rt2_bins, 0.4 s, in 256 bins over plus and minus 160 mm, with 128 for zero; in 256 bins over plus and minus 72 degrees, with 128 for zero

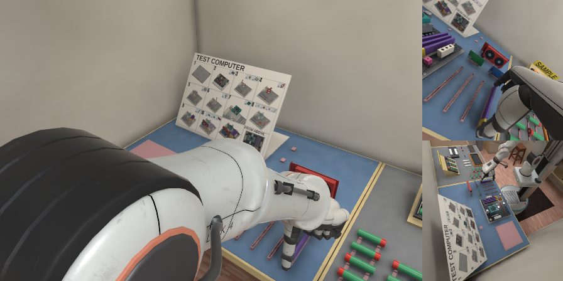R 591 169 37, 0 1 -100, 97 23 0, 88, tips 21 -7 176, 21 143 178, 9 62 93, -14 57 83, -30 58 75. Base. Camera 136 -100 667, 49 67 -56, 79 -61 -4

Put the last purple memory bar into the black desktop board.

0 128 129 152 128 128 128 117 128 128 128 128 128 128 128 129 125 128 130 126 128 129 126 128 128 128
